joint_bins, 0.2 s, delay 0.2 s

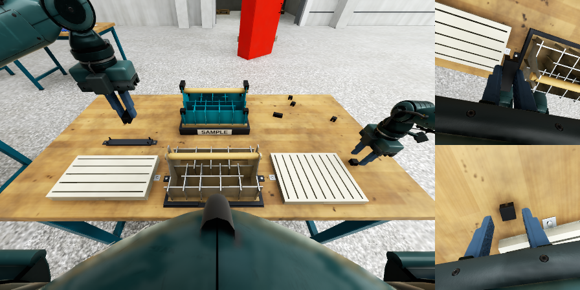R joints 97 68 -122 68 -77 68 -89, 460 -547 43, 0 0 -100, -100 7 0, 42. L joints 100 52 -81 104 100 -105 58, 439 240 264, 0 0 -100, 7 -100 0, 17. Torso joints 437. Base. Head 0 48. Camera 108 0 503, 67 0 -74, 0 -100 0

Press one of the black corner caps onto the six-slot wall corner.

125 127 128 126 129 125 127 98 128 128 128 128 128 128 128 0 128 128 128 128 128 128
